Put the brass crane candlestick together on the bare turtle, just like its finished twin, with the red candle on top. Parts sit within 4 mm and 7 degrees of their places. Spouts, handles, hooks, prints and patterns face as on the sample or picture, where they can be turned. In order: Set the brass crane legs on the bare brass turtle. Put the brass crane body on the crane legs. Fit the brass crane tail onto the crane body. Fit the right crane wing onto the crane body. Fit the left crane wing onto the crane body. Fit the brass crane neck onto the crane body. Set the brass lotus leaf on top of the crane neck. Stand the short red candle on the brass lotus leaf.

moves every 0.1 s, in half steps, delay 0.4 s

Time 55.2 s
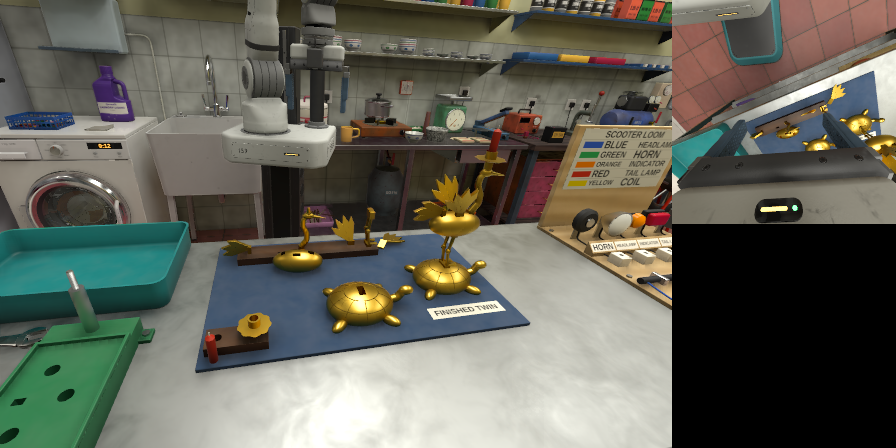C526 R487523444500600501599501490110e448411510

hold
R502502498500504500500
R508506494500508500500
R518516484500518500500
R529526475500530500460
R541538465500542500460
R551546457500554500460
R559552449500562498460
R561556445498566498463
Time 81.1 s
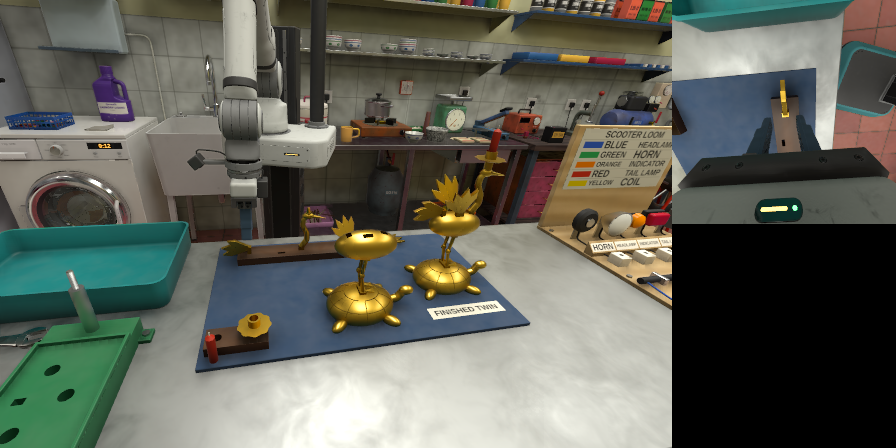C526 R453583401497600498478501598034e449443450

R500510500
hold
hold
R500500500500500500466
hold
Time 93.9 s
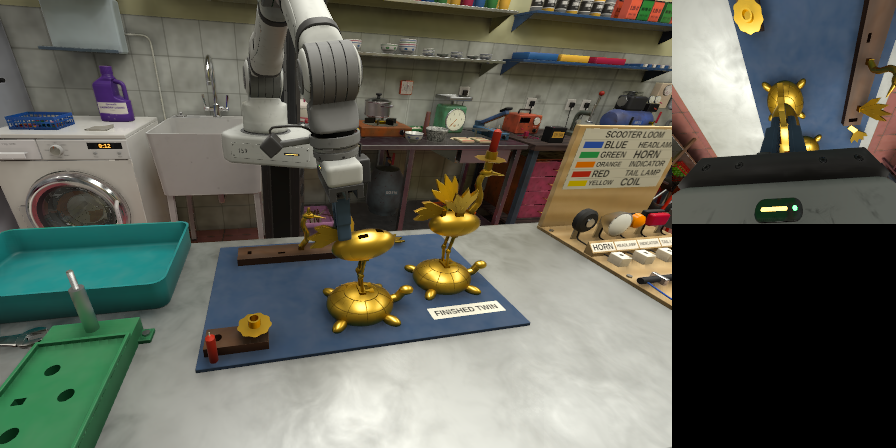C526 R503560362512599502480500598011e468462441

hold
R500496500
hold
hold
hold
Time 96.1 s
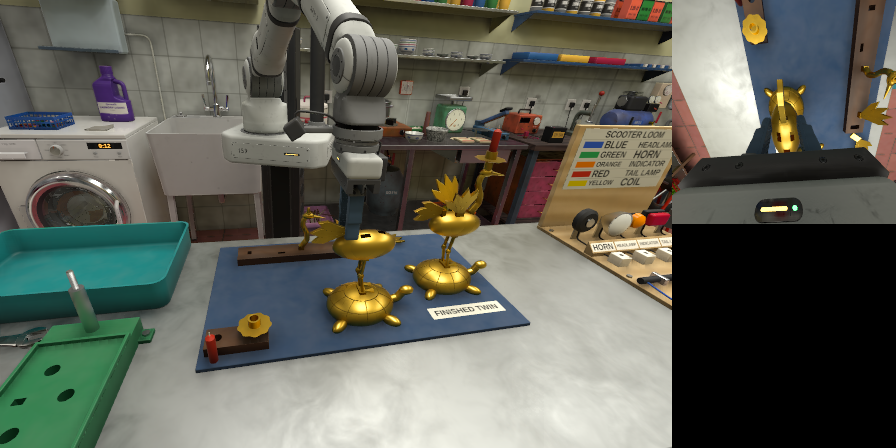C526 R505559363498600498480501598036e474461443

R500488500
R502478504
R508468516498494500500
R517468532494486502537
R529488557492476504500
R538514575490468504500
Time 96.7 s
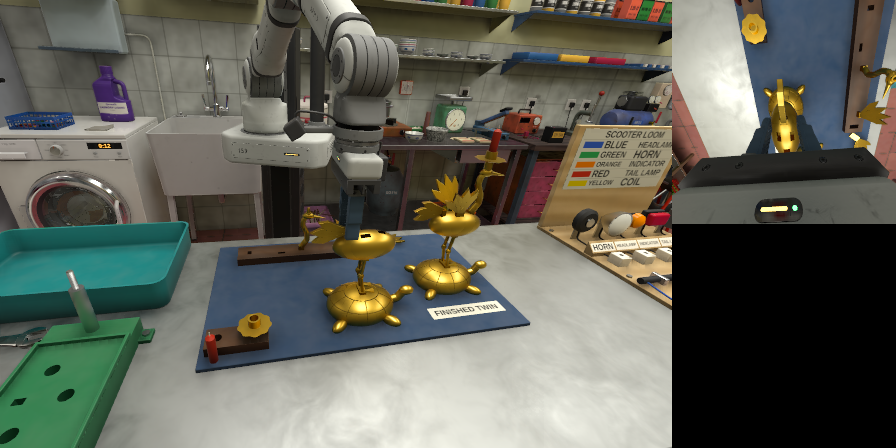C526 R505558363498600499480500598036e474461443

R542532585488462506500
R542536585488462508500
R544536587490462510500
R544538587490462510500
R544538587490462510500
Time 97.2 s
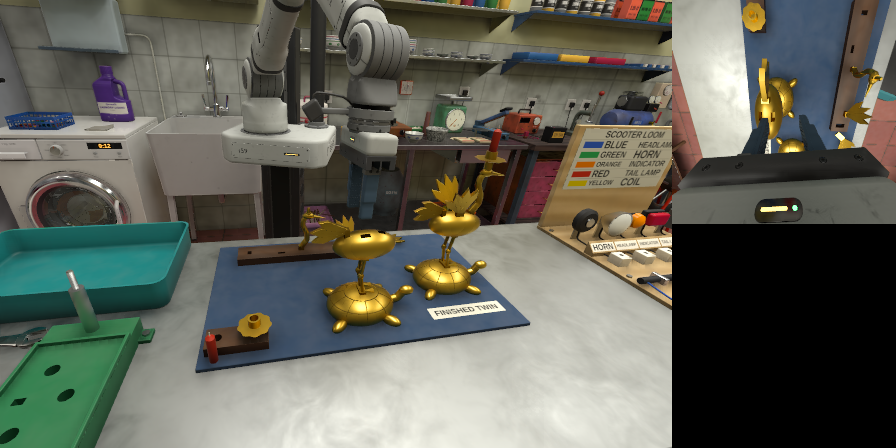C526 R510554374497600493465505593047e476451451

R544538587490462512500
R544536587490462512500
R544536587490462512500
R542536587490462514500
R542540585490464516500
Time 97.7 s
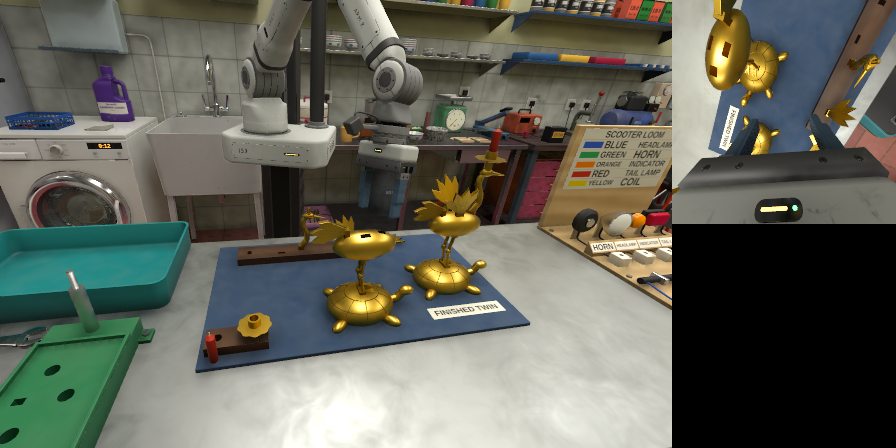C526 R522564396493598481434510575073e485444463

R540544581492466516500
R539550573492470514500
R529558553494476510500
R517564532496482508500
R508552512
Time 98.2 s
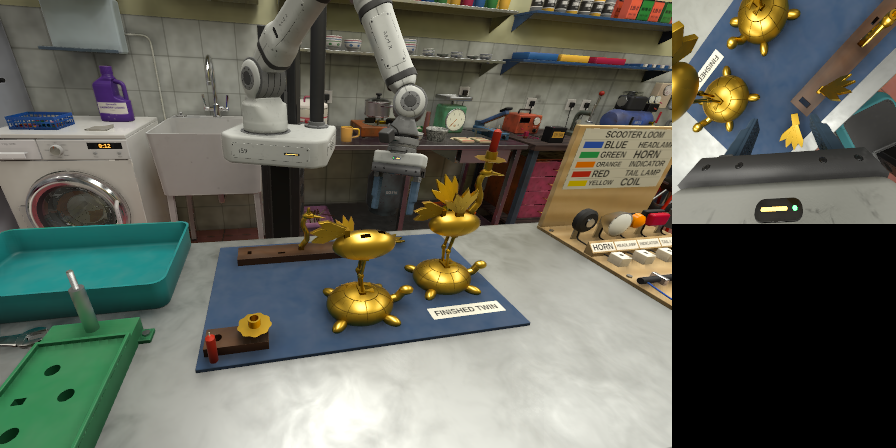C526 R533574419490594469412506547073e496443475

R502534500
R500516498500500500500
hold
hold
hold
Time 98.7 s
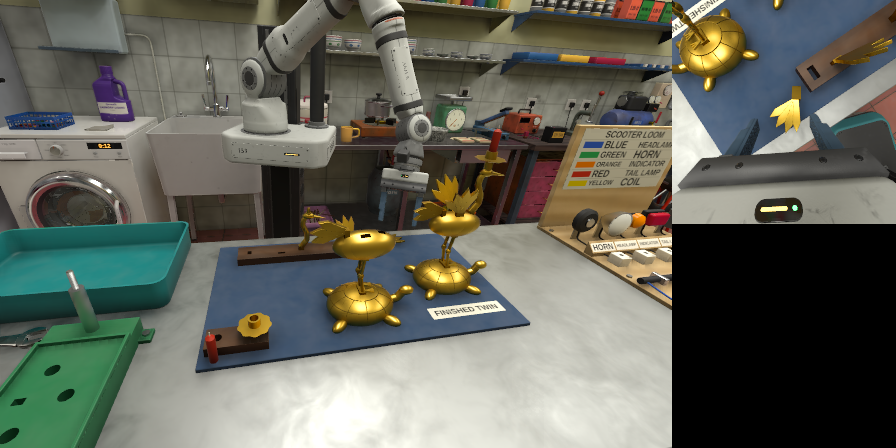C526 R539588431488592462404499529073e508452479

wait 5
R500498498
hold
hold
hold
R498506498
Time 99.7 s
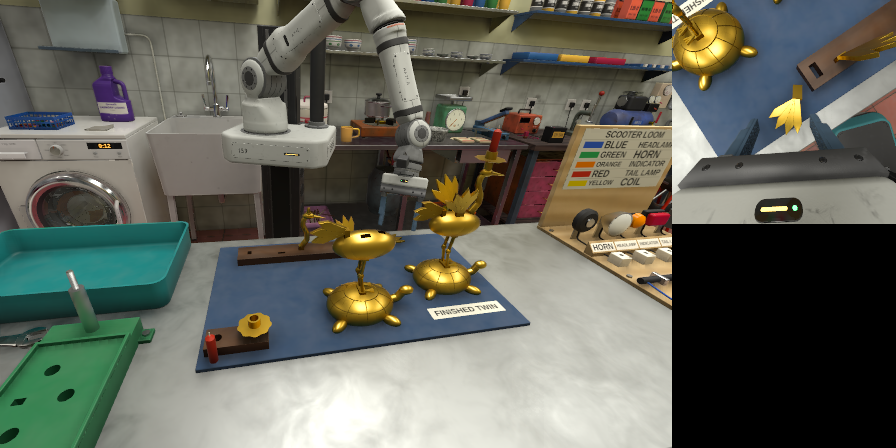C526 R539590430488592462404499529073e509454478

R496514492
R494526486
R494534484
R496530488
R498520492
hold
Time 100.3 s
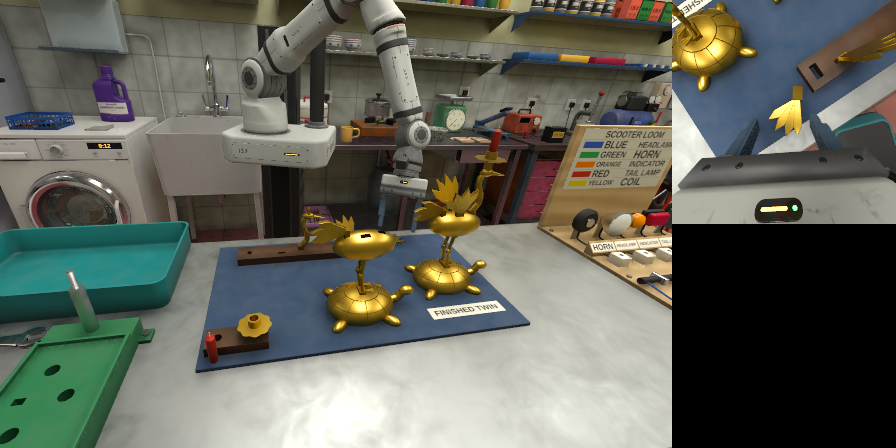C526 R539591430488592462404499529073e509455477

hold
R500500500
R500500500502500500460
R500500500502500500460
R500500500500500500460
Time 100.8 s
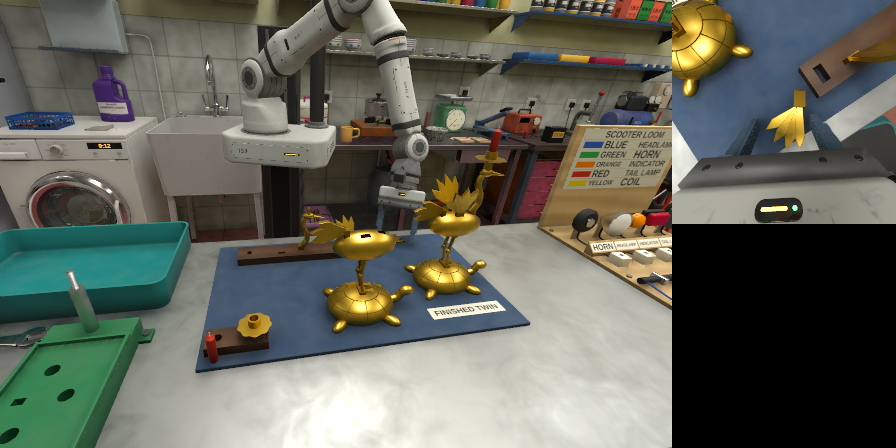C526 R538597427488592462404499529073e511460474

hold
R500500500500500500460
R500498500500500500460
R500498500500500500490
R500500500500500500490
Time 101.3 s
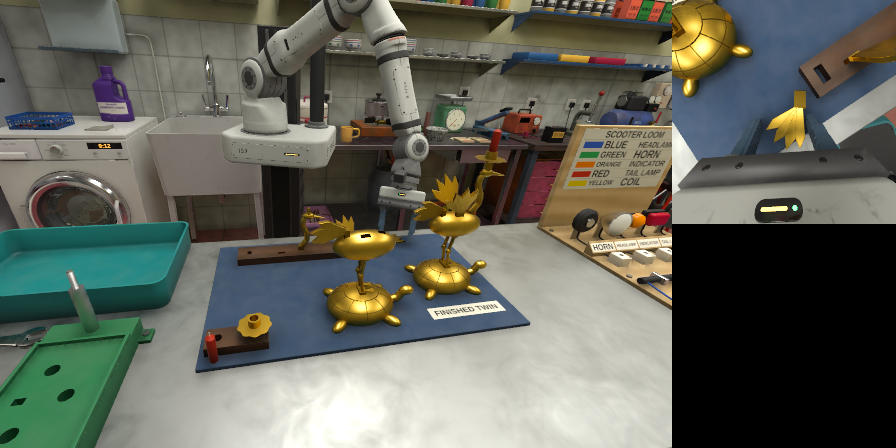C526 R538597427488592463404499529058e511460474

R500500500500500500490
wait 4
R500486500
R500472500
R498452500
R498440500
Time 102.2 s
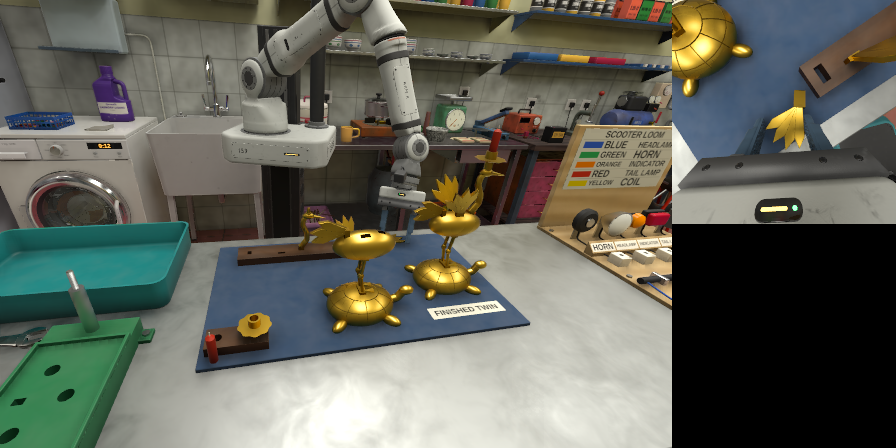C526 R538597427488592463404499529054e511460474

R498430498498502498500
R496426494498506496500
R492424486496514494500
R488424478494522490500
R485426468490532482500
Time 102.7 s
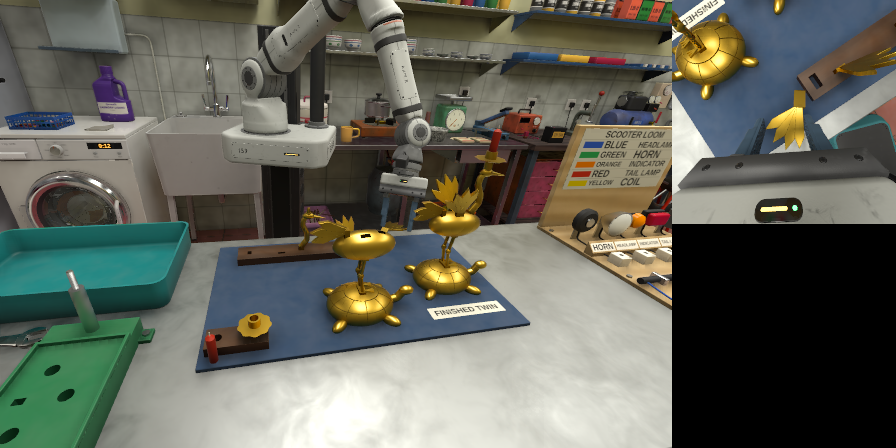C526 R538587427488592462404499529054e507453476

R481430458488540476500
R477440448487548472500
R477454444485552470500
R475466441485552468500
R475472441487552466500
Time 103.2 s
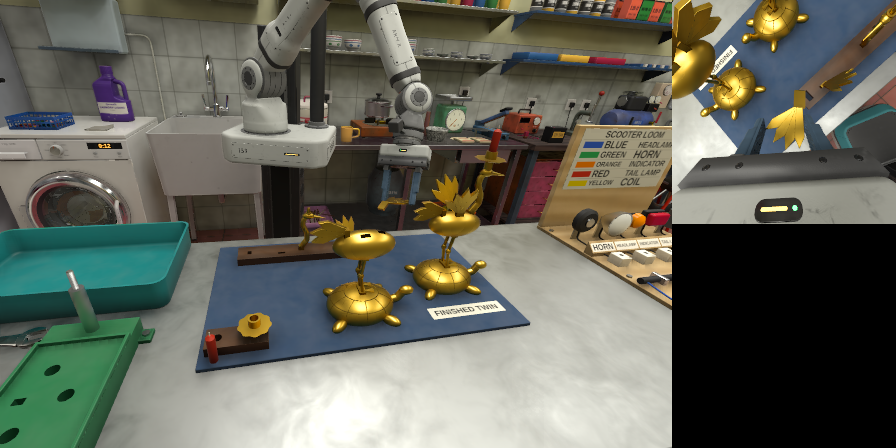C526 R535568421491591459412512546054e497441480

R473478441487552464500
R475480441487552464500
R475480441487550464500
R475478441487550462500
R475478441489550460500
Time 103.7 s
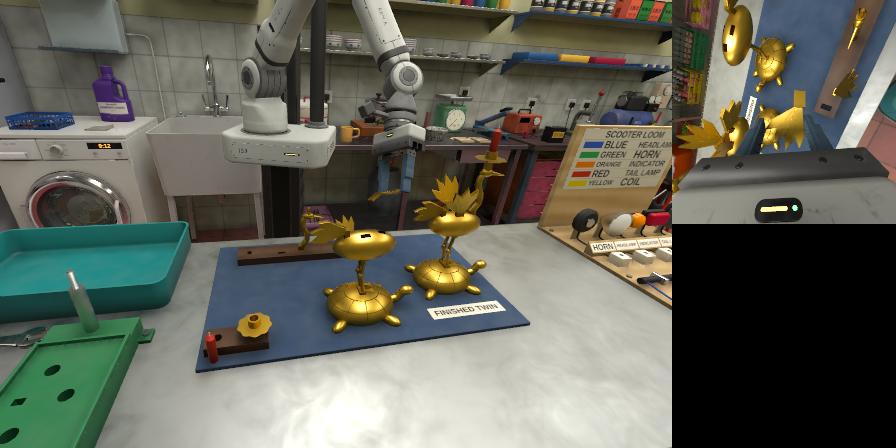C526 R529557406496587451449540576054e489435478

R475478441489550458500
R475478441489548458500
R475478441489548458500
R475478441491546456500
R475478443491546456500
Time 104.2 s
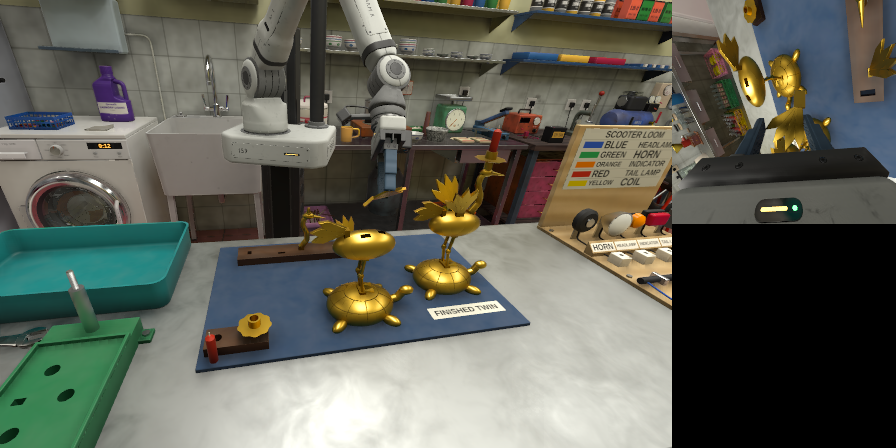C526 R523552391501582443504557582054e483435473

R473478441491546454500
R473478441493546454500
R475480443493544452500
R475480443493542452500
R477486448493540454500
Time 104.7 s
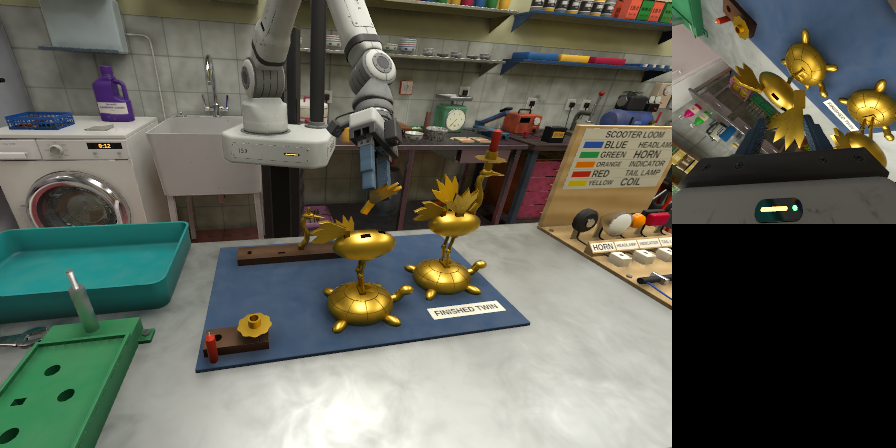C526 R516547375505575435557552564054e478435469

R481490452495534460500
R487502468497522472500
R492510484498512484500
R498510496
R500502500
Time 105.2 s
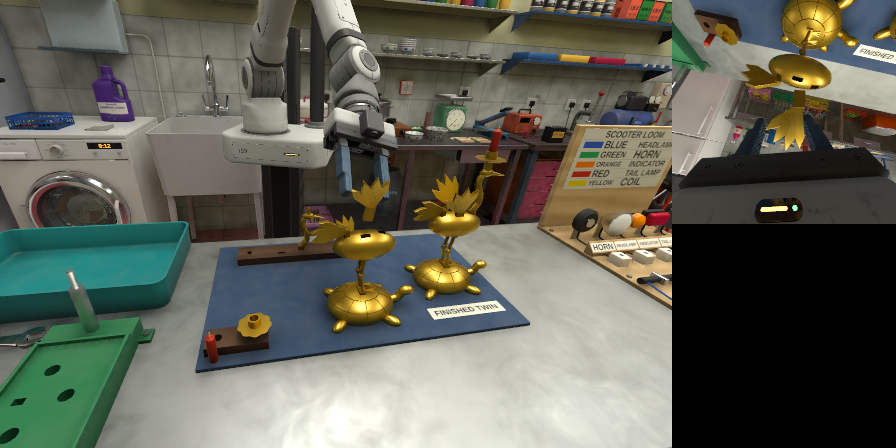C526 R510543361509568428592523532054e473437463

hold
hold
hold
hold
hold
R496500500502500496500
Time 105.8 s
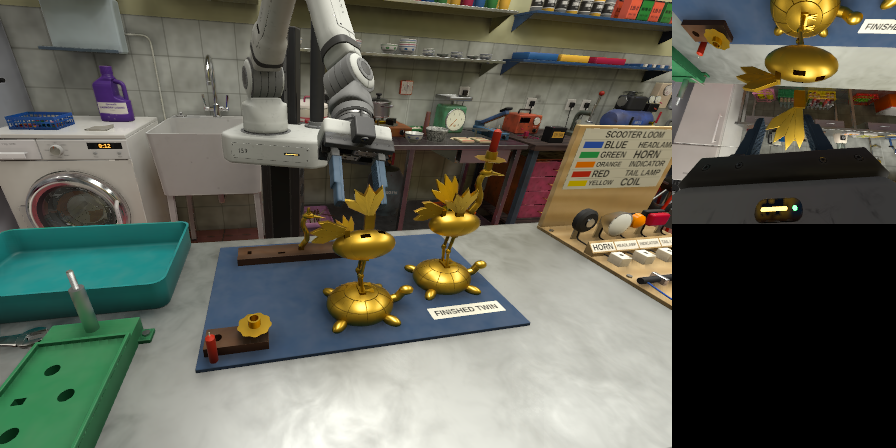C526 R508544357510567426596513524054e473439461

R492504500504502494500
R490512498504502494500
R496518500
R500518500
R500516500
R500512500
R500510500
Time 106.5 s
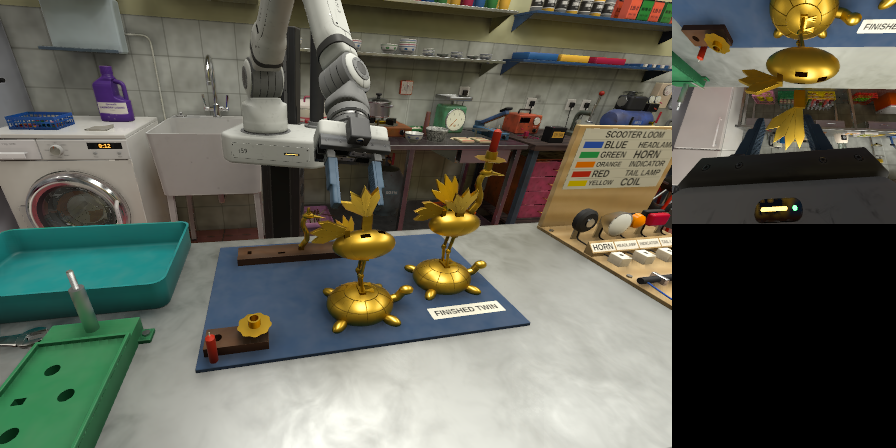C526 R507546357511568428597510524054e472440460

R500512502
hold
hold
hold
hold
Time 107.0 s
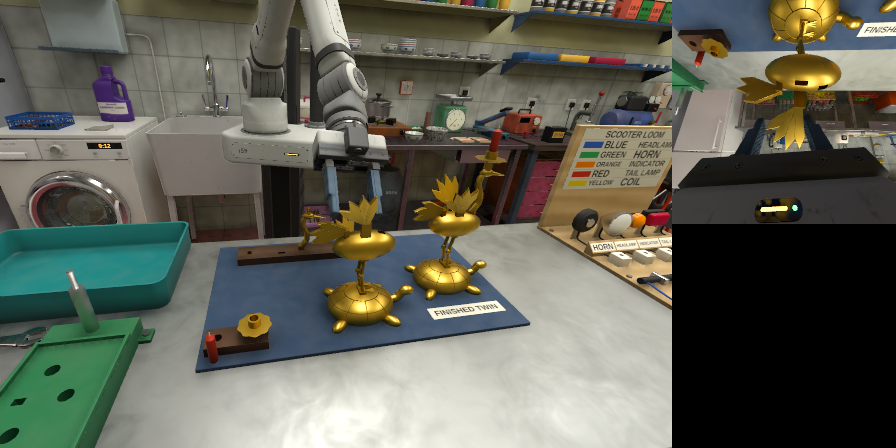C526 R507549357511568427597509524054e472441458

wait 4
R500518500
R500524500
R500532502
R500542502504500502500
R500548502504500502500
R498554502
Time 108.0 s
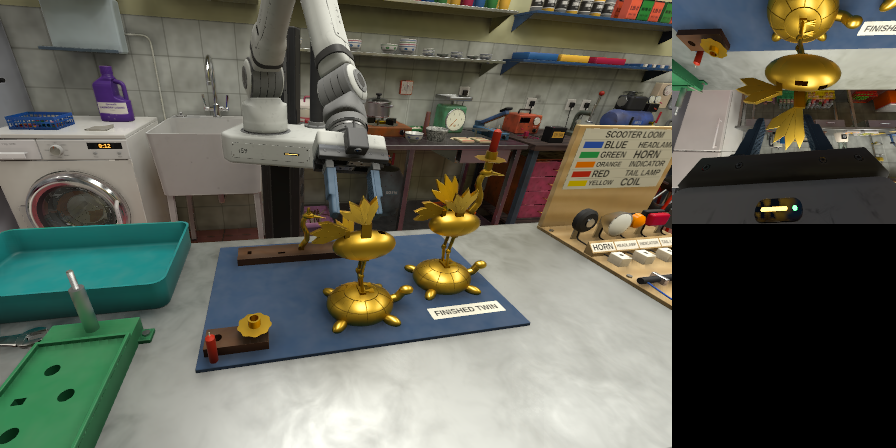C526 R507549357512567427597509523054e472441458

hold
hold
hold
R496544506
R496536506
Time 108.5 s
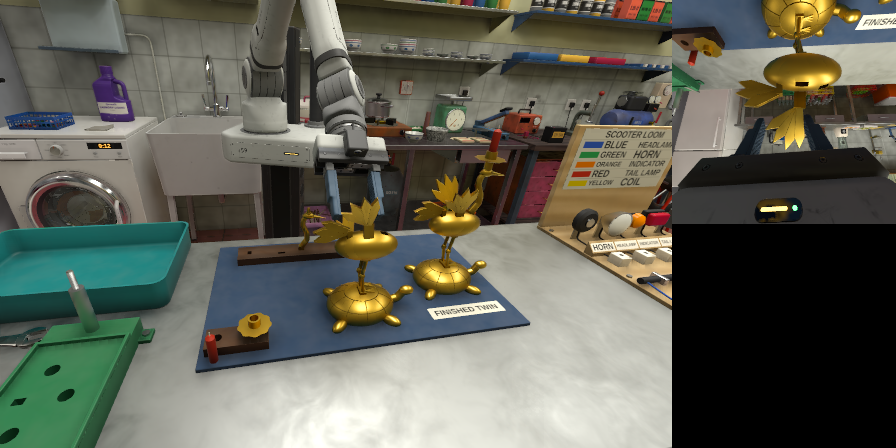C526 R508549357514565425597506523054e472442457

R496522506
R494510506
R494502504
R496494504
hold
R500494502
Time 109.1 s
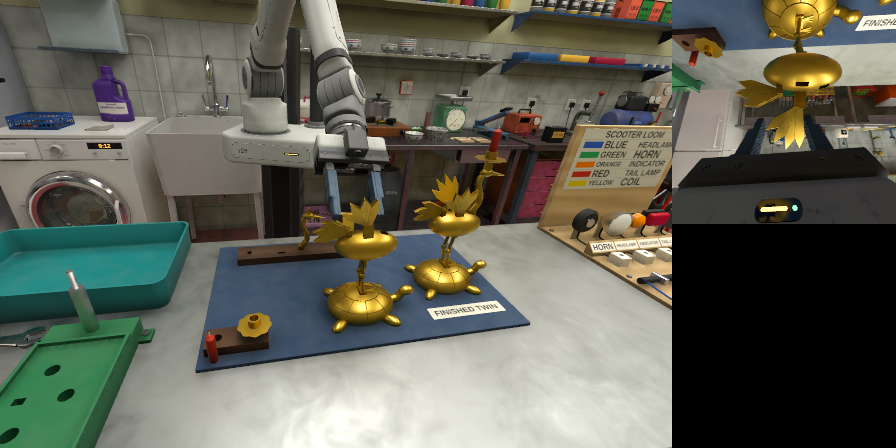C526 R508549357513566426597506523054e472442458

hold
hold
hold
hold
hold
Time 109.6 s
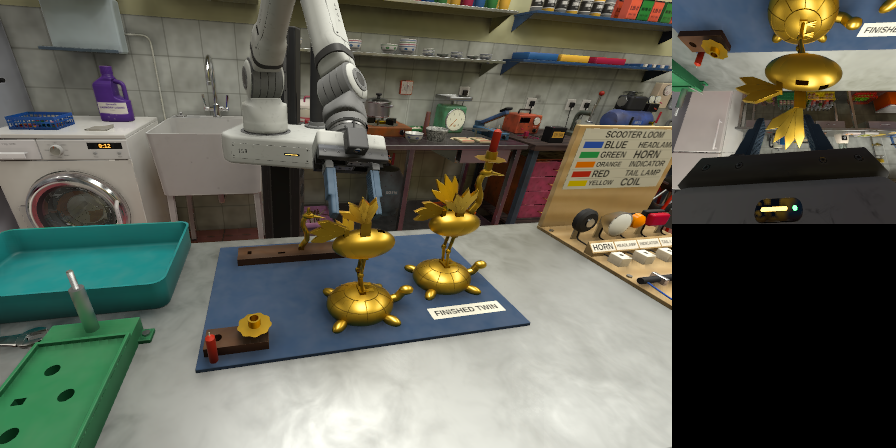C526 R507549357511568428597509524054e472441458

R498500504496500498500
R496506508492500498500
R498518510496500500500
R498528510504500504500
R498540510508498506500
R498552512512498508500
R496556512
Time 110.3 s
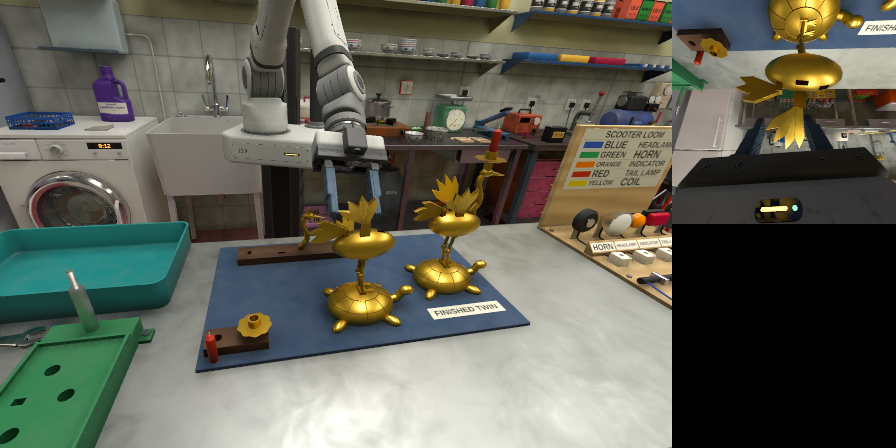C526 R507549357512566426597509523054e472441458

R496550512510498506500
R496544512
hold
hold
hold
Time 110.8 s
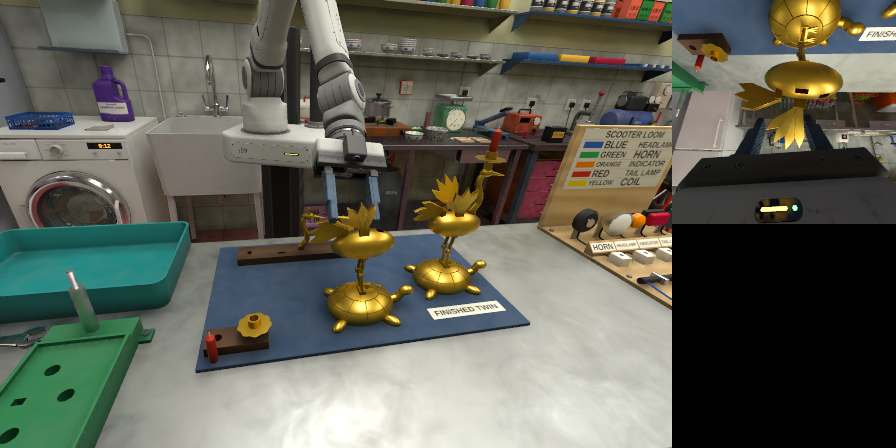C526 R507552358511566426597510523054e473443457

R496540510
R496542508508498506500
R496544508506500504500
R498546508
hold
R498546508
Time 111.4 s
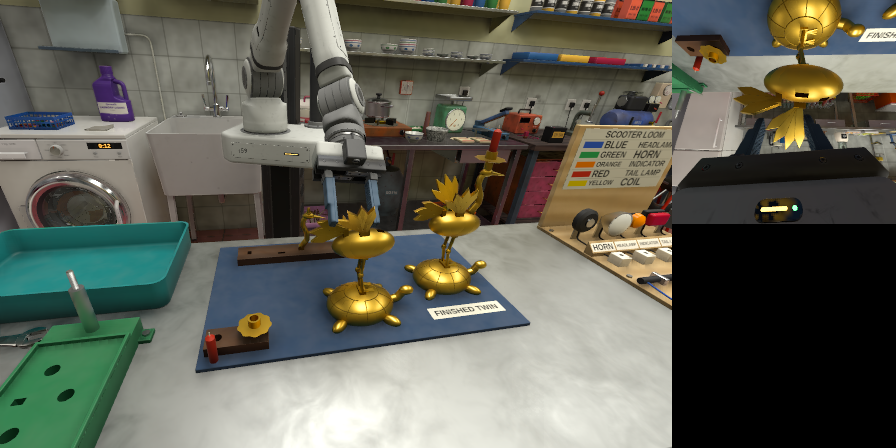C526 R507553358512566426597509523054e473443457

hold
hold
R498540508508498506500
R498532506506498506500
R500522502504498506500
R502512500502498504500
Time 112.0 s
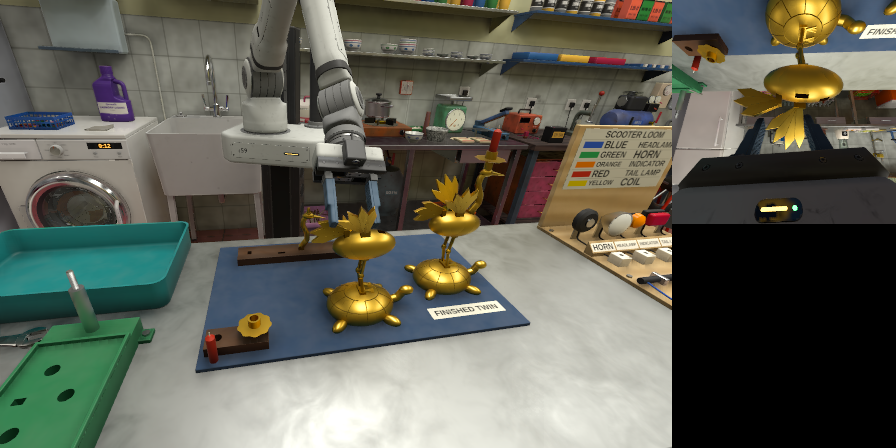C526 R507553358512564424597508522054e474444456

R502504498500498504500
R502498498498498502500
hold
hold
R500498500
